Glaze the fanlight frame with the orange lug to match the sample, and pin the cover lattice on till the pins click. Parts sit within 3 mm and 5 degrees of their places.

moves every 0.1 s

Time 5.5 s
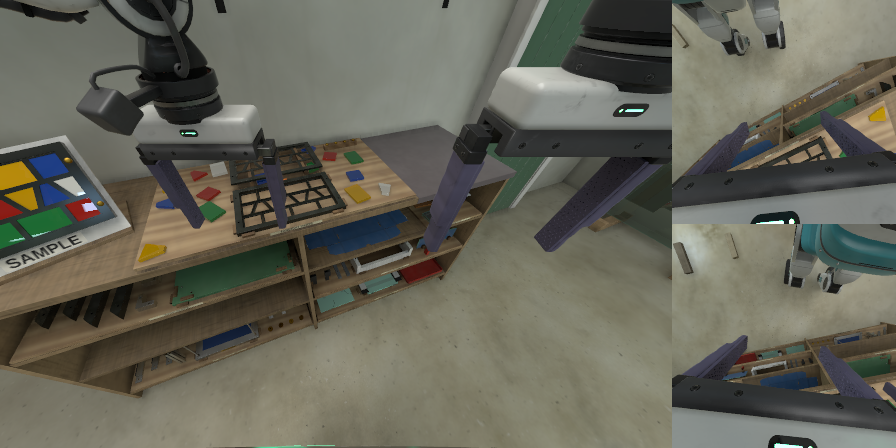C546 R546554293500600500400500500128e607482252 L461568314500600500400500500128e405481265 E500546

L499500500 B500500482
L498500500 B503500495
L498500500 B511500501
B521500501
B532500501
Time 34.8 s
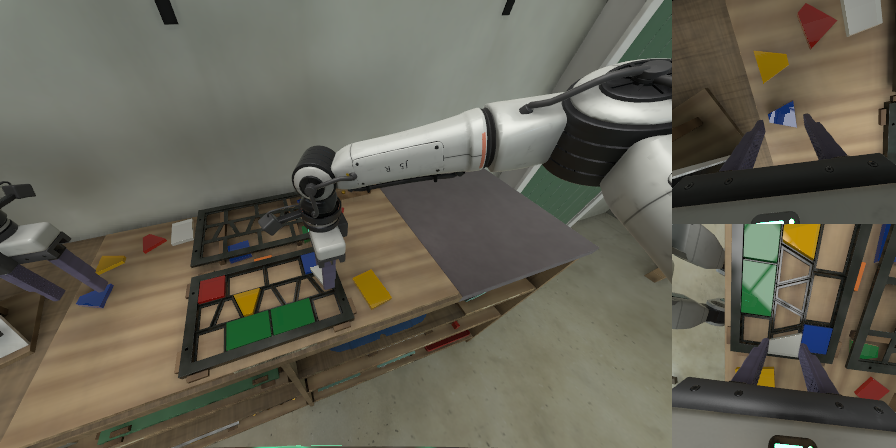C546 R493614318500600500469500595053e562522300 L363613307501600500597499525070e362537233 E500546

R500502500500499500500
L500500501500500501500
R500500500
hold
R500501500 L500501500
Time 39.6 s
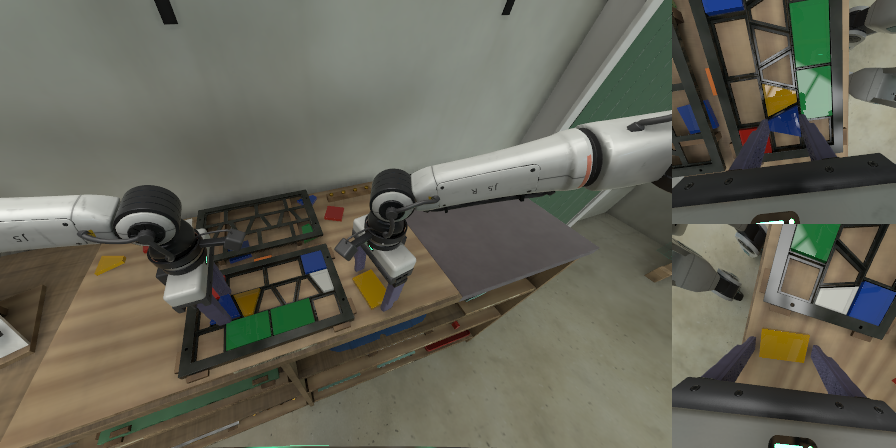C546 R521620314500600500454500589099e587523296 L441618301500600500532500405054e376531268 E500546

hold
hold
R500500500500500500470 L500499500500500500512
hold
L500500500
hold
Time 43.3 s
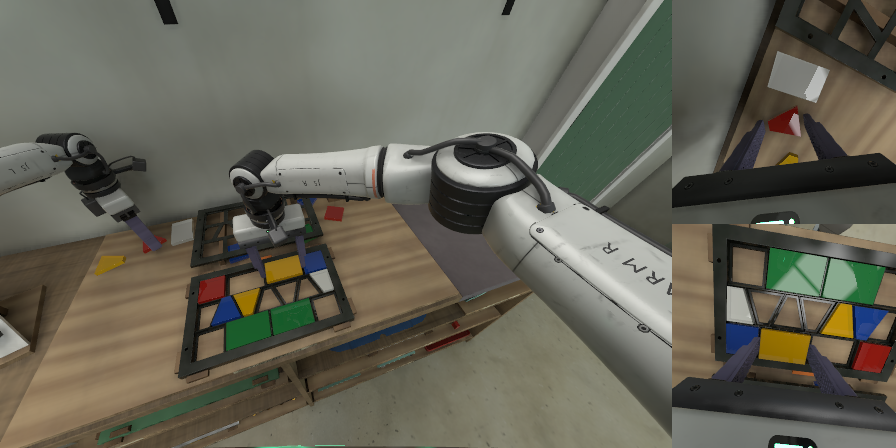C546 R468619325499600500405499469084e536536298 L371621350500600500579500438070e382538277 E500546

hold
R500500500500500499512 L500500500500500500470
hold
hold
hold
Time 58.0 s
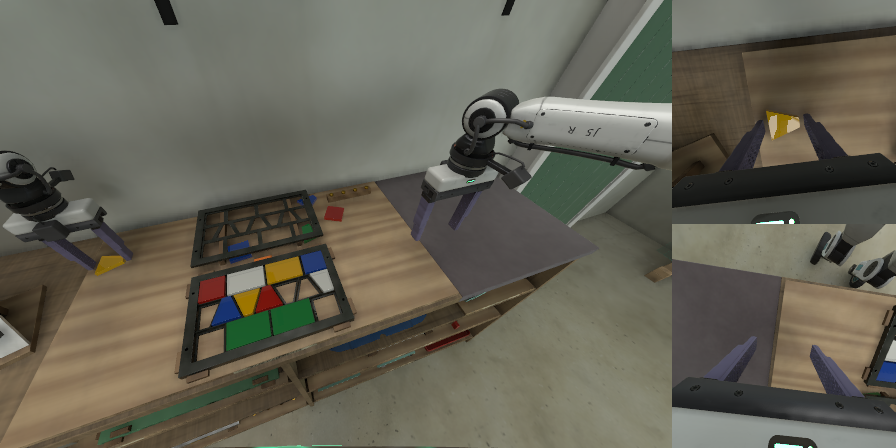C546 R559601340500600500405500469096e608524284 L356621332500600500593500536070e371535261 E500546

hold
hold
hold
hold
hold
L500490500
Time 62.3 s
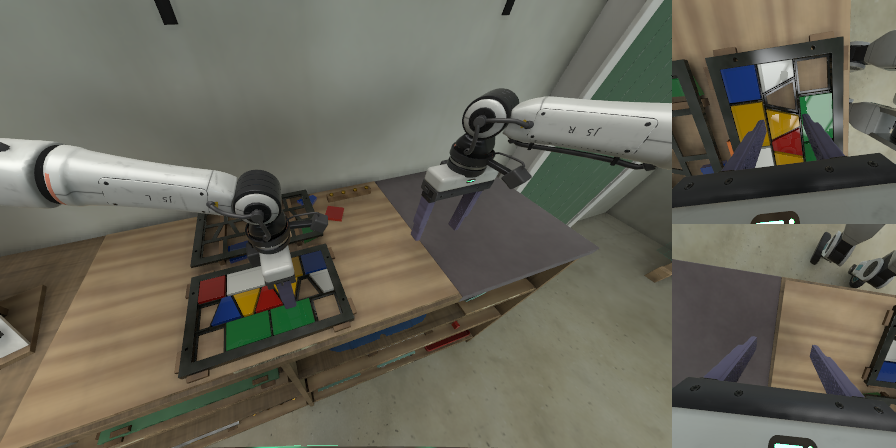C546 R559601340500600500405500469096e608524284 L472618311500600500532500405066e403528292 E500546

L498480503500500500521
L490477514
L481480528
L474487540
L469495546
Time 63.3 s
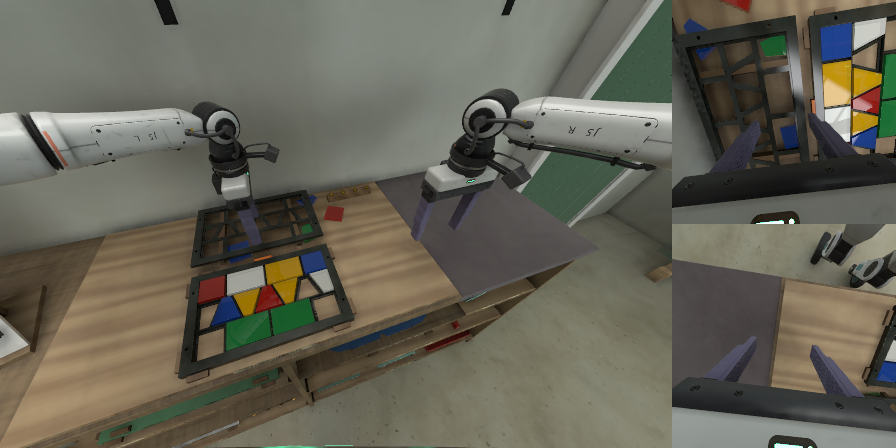C546 R559601340500600500405500469096e608524284 L447608349500600499532499405087e401528291 E500546

L474504539
L481506529
L489508518
L496506508
L499502503
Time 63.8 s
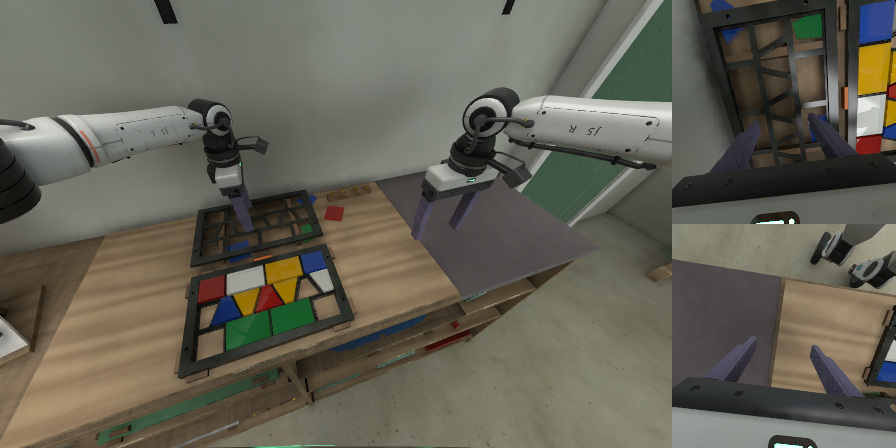C546 R559601340500600500405500469096e608524284 L438611362500600500531500405087e408532295 E500546

hold
L500500500
L500501500
L500507500
L500513500
L500516500
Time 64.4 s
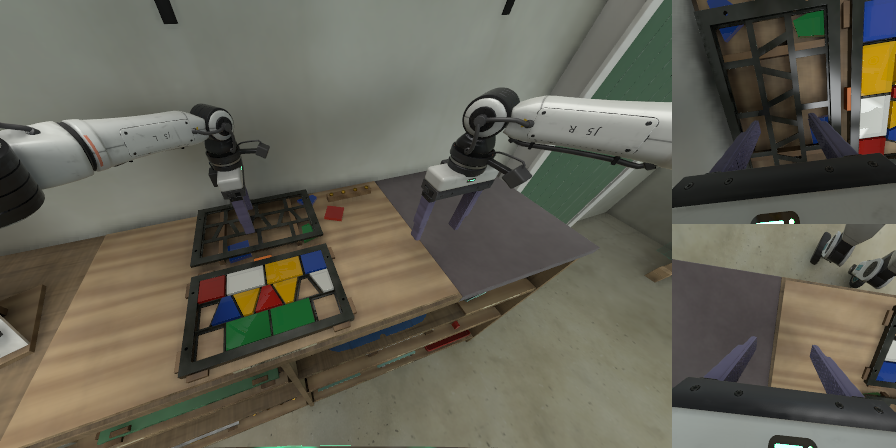C546 R559601340500600500405500469096e608524284 L438614362499600500531500405087e408533295 E500546

L500514500
L500508500
hold
L501500500
L501500500500500500470
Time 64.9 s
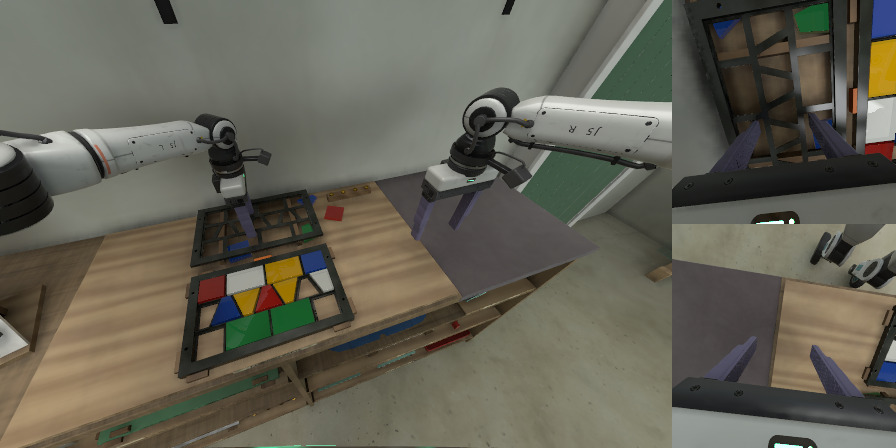C546 R559601340500600500405500469096e608524284 L438618362499600500531500405087e408535295 E500546

L500500500
hold
hold
hold
hold
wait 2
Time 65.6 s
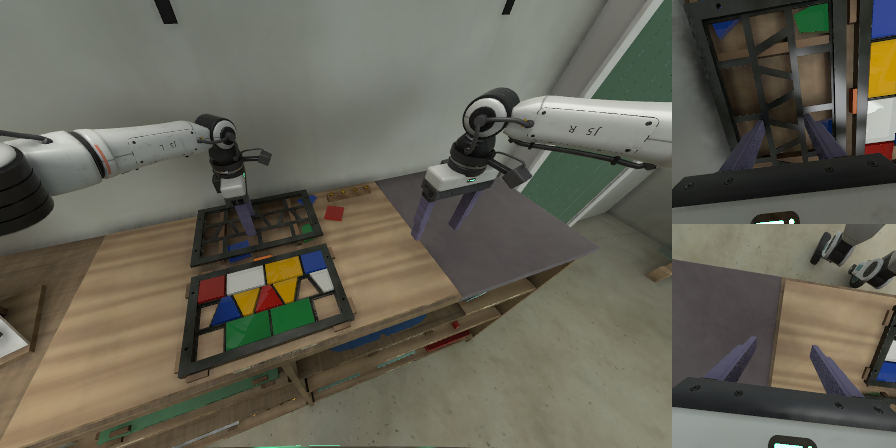C546 R559601340500600500405500469096e608524284 L438618362499600500531500405071e408535295 E500546

R501501500 L500490500
R502502499 L499479497
R503503498 L497473485501499500500
R504503498 L493475468500498499500
R504503497 L489483454500497499500
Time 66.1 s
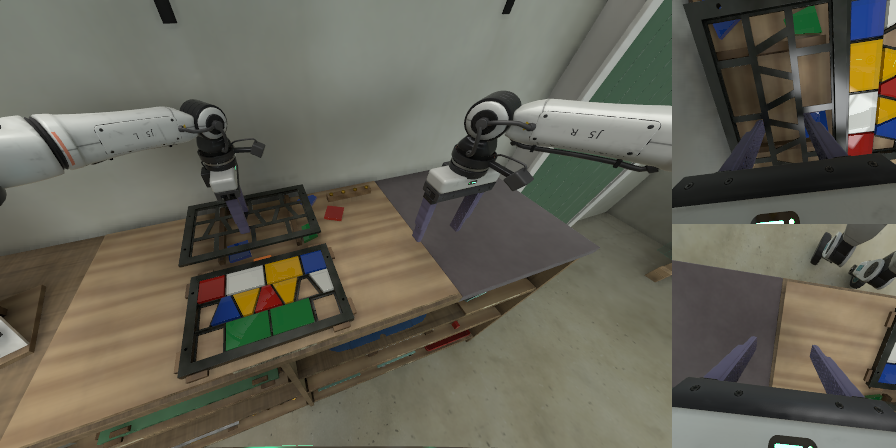C546 R560602339500600500405500469096e609525283 L437608355499600501533501406071e400529291 E500546

R504503497 L487492446499497499500
R505504497 L487498442499497499500
R506504497 L487499441499497499500e464496464
R505504498 L487499440498497500500e467497462
R504504498 L487499440498497500500e470501460
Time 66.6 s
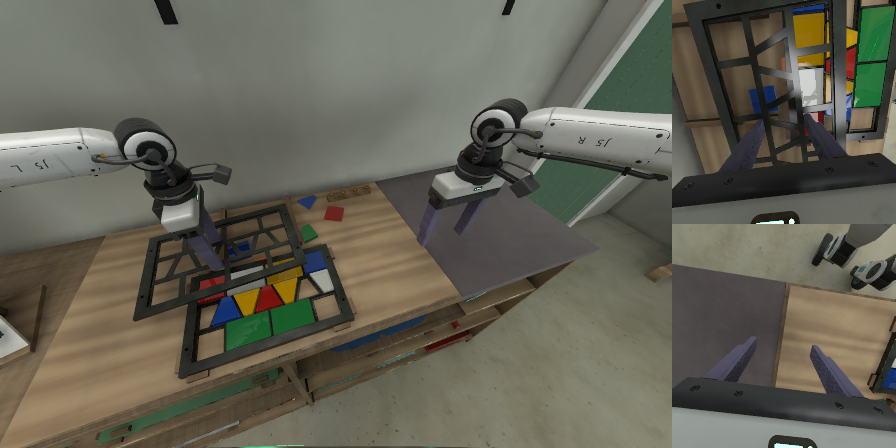C546 R563604338500600500405500469096e611526281 L430607325500600501538501408071e378527271 E500546

R503503498 L487500444499497499500
R503502498 L488500450499497499500
R503501499 L492499462
R502502499 L495499476
L498500489499499500500
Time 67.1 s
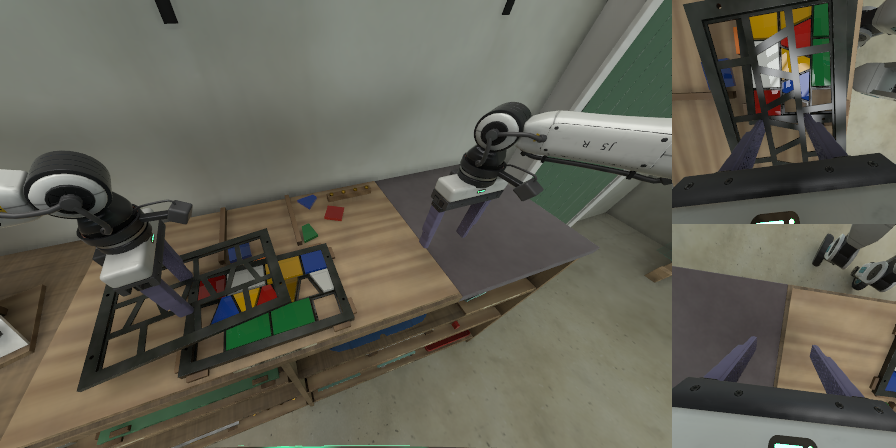C546 R564605337500600500405500469096e613526280 L425606302500600501542501409071e368530253 E500546

L499500496
hold
hold
B500500501
B500500507
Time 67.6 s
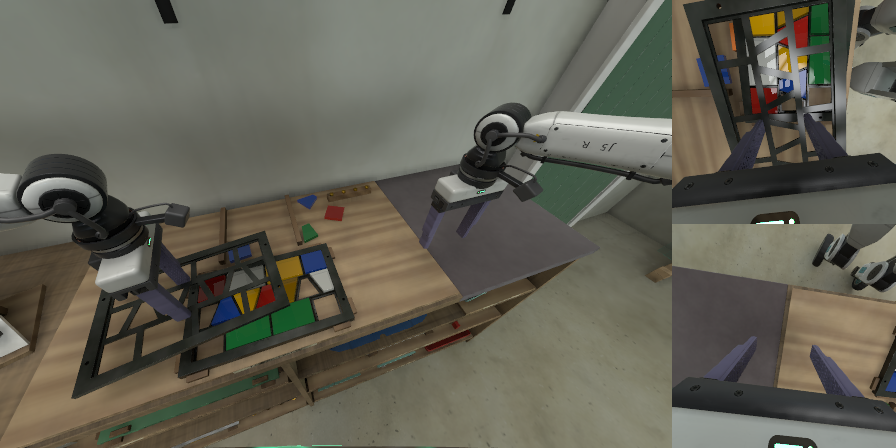C546 R564605337500600500405500469096e613526280 L424607301500600500543500410071e367530252 E500546

B500500518
B500500530
R499500500 B500500542
L499499499 B500500552
R499500500 B500500561
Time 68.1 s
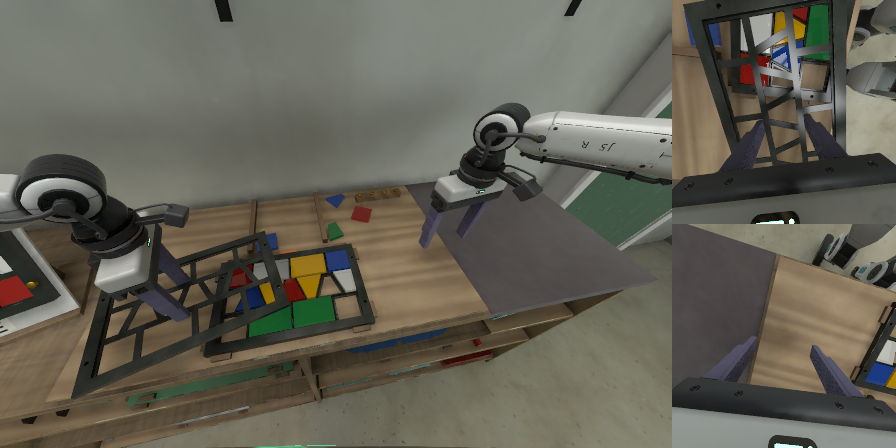C546 R564605337500600500405500469096e614526278 L424607300500600500543500410071e368530255 E500546

B500500568
B500500573
B500500575
R500500500 B500500575
B500500573
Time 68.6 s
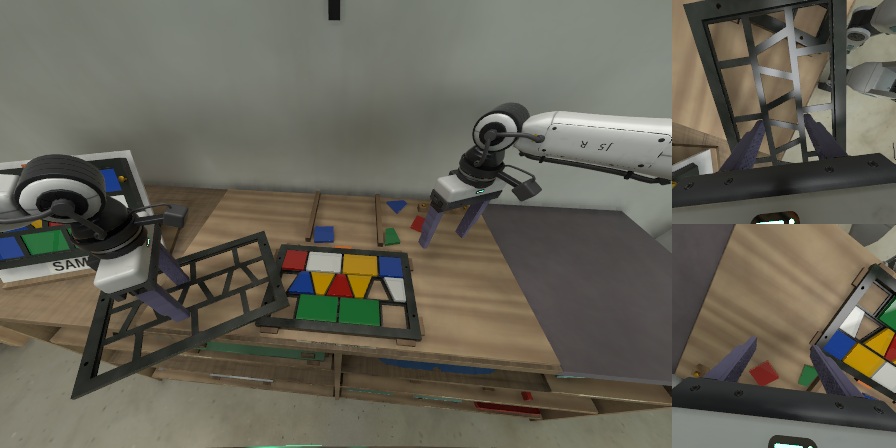C546 R564605337500600500405500469096e614526277 L424607300500600500543500410071e368530255 E500546

B500500569
B500500563
B500500555
B500500545
B500500534
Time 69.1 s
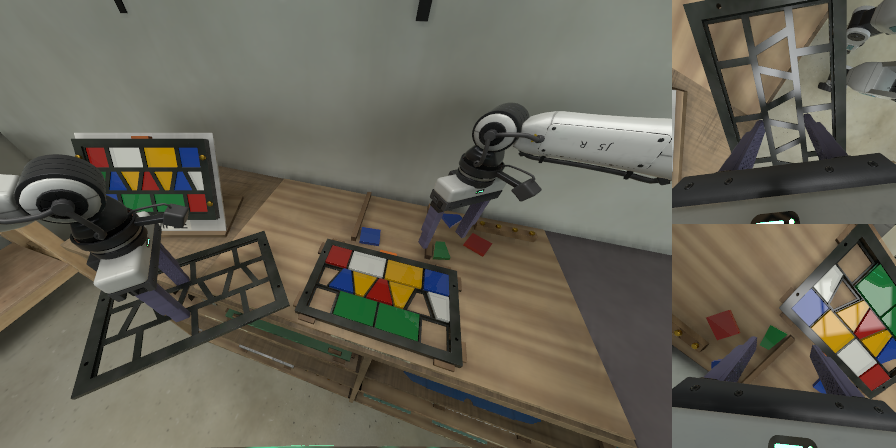C546 R564605337500600500405500469096e613526279 L424607300500600500543500410071e368530253 E500546

R501500500 B500500522
L501499501 B500500509
R502500499
hold
hold
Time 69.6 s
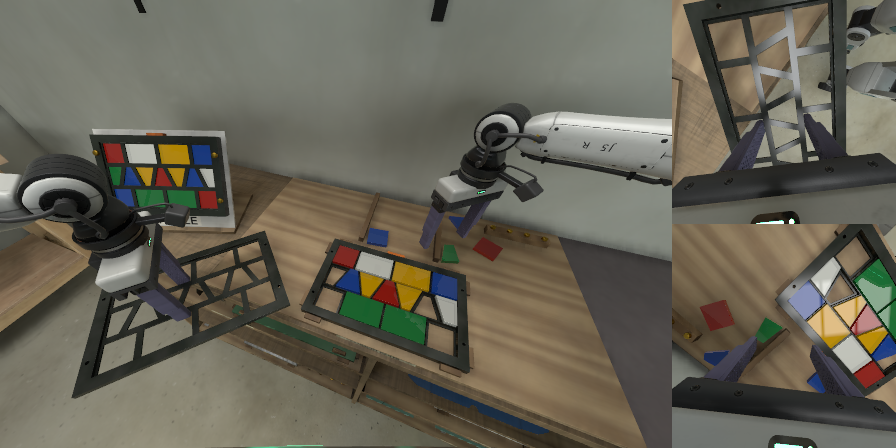C546 R564605337500600500405500469096e612526280 L424607301500600500543500410071e367530252 E500546

hold
R505500506500507500473
R511501512500515500500
R518502520500525500500
R524503527500533500500
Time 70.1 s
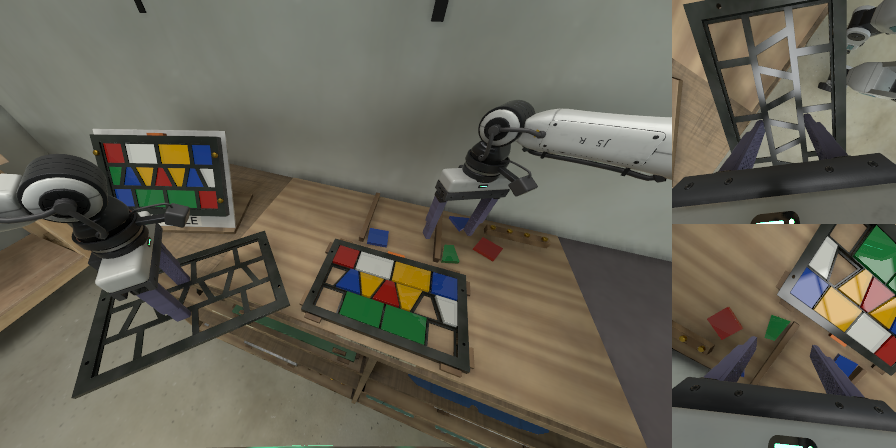C546 R570606344500600500400500497091e612527281 L424607301500600500543500410071e367530252 E500546

R528503531500538500500
R529503533501541499500
R530503535501542499500
R530504534501541500500
R528508531501537500500
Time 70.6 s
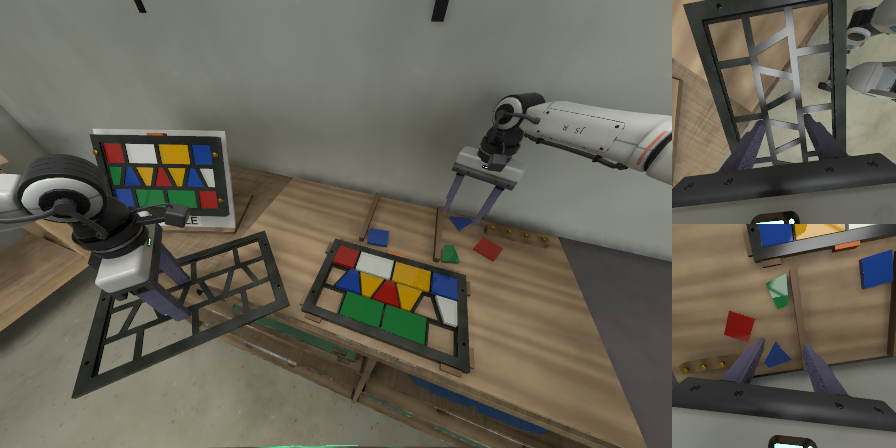C546 R586608362499600499426500567069e604531288 L424607301500600500543500410071e367530252 E500546

R524512527501532499500
R515514518501522499500
R507514510501511499500
R503509504
hold
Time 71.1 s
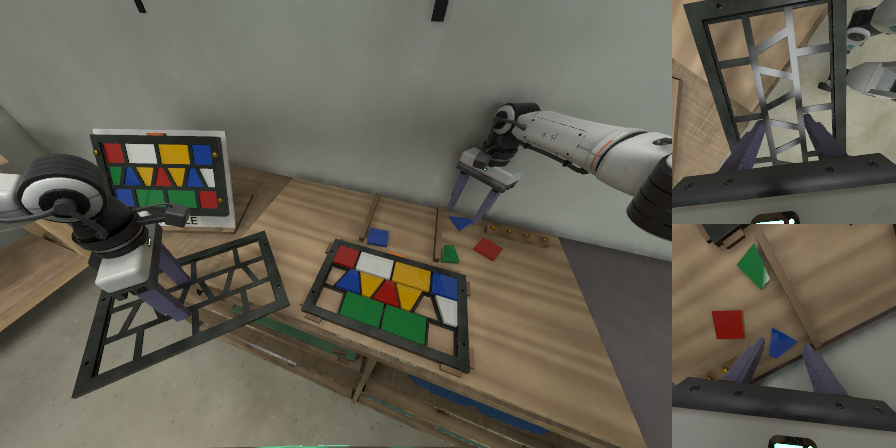C546 R592614368500600500448500585069e594537294 L424607301500600500543500410071e367530252 E500546

hold
hold
R501507501
R501514501
R500516500
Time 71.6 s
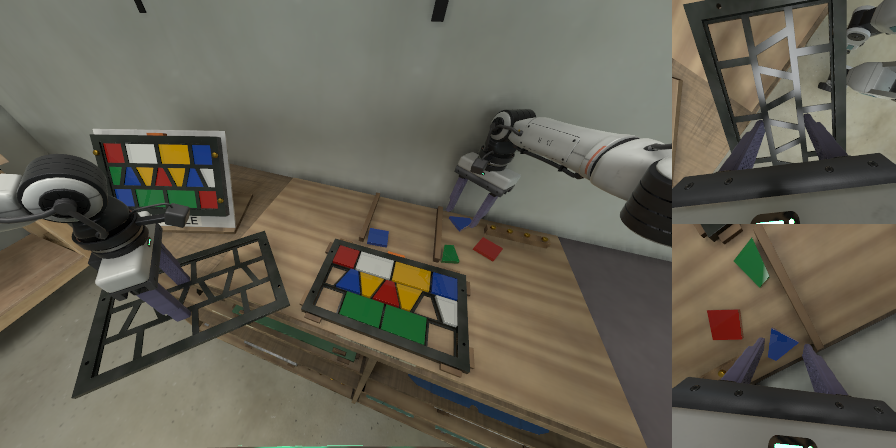C546 R592618368500600500447500585069e594538294 L424607301500600500543500410071e367530252 E500546

R501514500
R501508500
hold
R499500500
R500500500500500500470
hold
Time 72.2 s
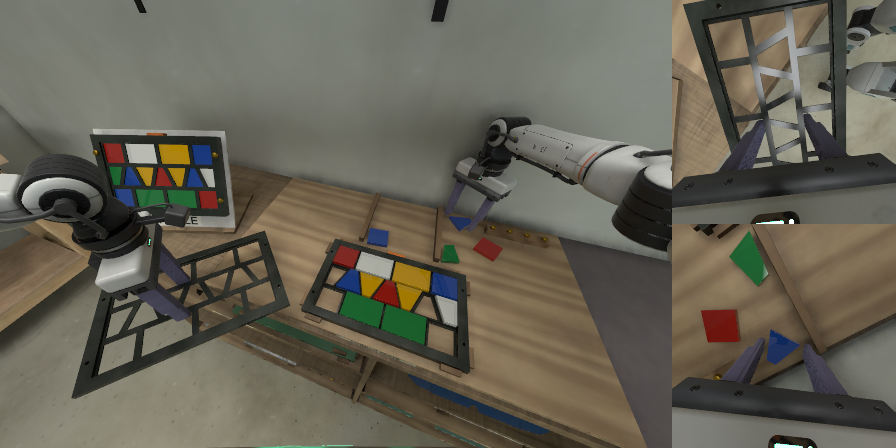C546 R592621369500600500447500585069e593540294 L424607301500600500543500410071e367530252 E500546

hold
hold
hold
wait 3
R500490500
R499480499
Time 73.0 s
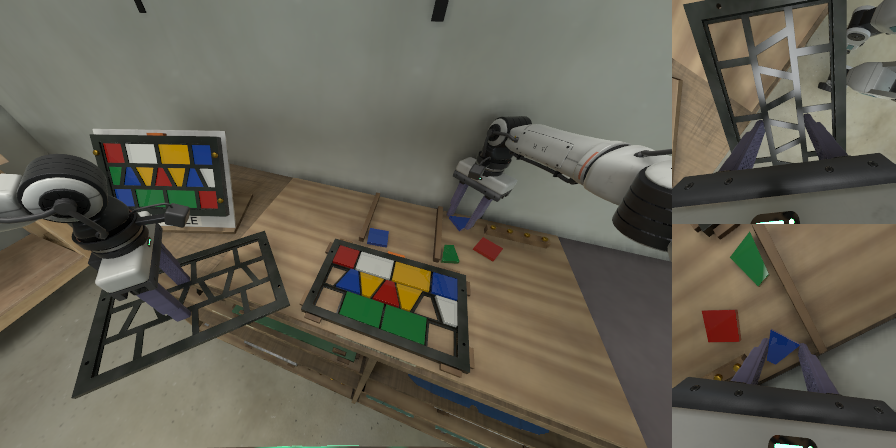C546 R592619368500600500447500585053e594540294 L424607301500600500543500410071e367530252 E500546

R494472492500496500500e515479491
R488472481500492500500e526473484
R481480468500487500500e533479479
R474491458499483501500e532486477
R470497454499480501500
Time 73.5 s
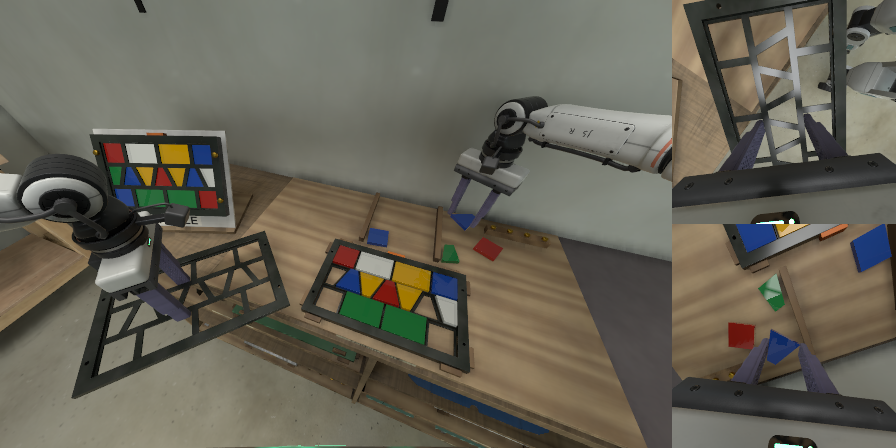C546 R584608356501600501433500574053e608529285 L424607301500600500543500410071e367530252 E500546

R468499451499479501500
R467500450499479500500
R467500450499479500500
R467500450498478501500
R467500451498478501500
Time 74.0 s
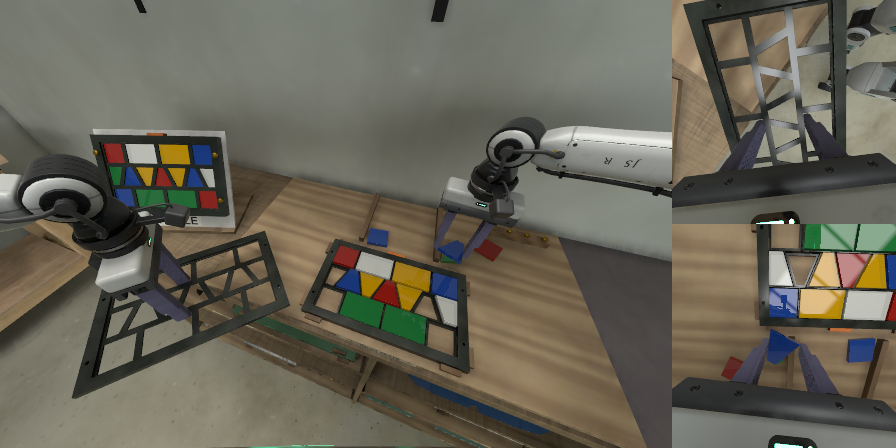C546 R567608329500600501409500542053e618527275 L424607301500600500543500410071e367530252 E500546

R467500451499479500500e502494496
R468501452499479500500
R470505456499481500500
R474509462499484501500
R483513474499489501500
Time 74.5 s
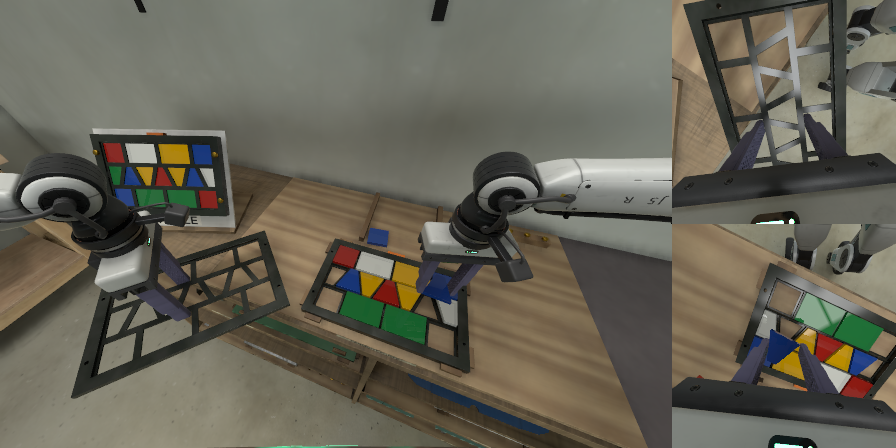C546 R550610305500600501400500506053e617525275 L424606301500600500543500410071e367530252 E500546

R491514486499493500500
R496510494
hold
hold
hold
hold
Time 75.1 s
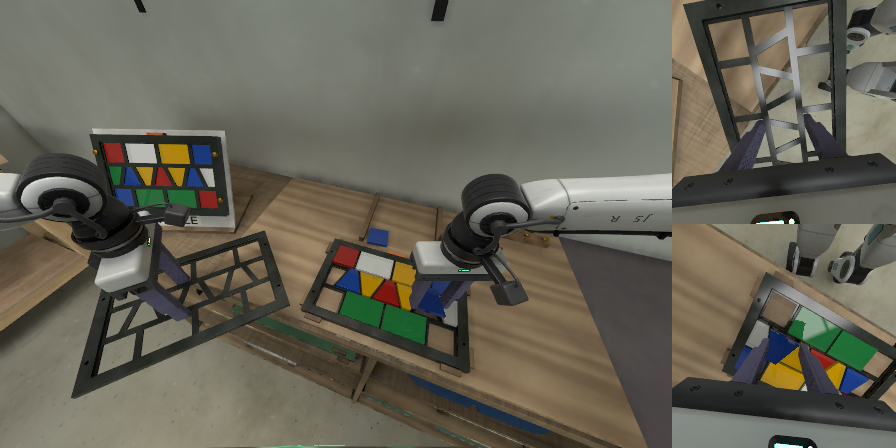C546 R548614301500600500400500500053e616527277 L424606301500600500543500410071e367530252 E500546

R500504500
R500508500
R500510500
R500509501501500501512
R499506501
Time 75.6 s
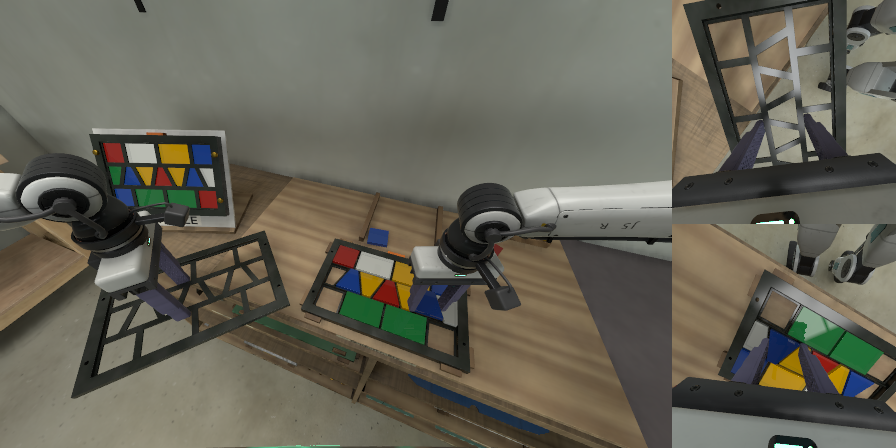C546 R548618301500600500400500500053e616529277 L424606301500600500543500410071e367530252 E500546

R500502500500500500500
hold
hold
hold
R500490500
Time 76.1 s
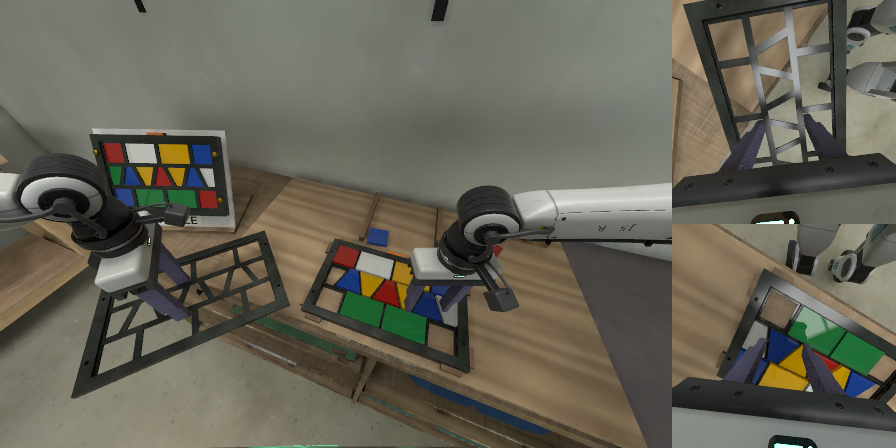C546 R548618301500600500400500500065e616529278 L424606301500600500543500410071e367530252 E500546

R499481502500502500504
R496477512500512500500e495488503
R492478523500524500500e488485509
R488485533500533500500
R486494539500539500500
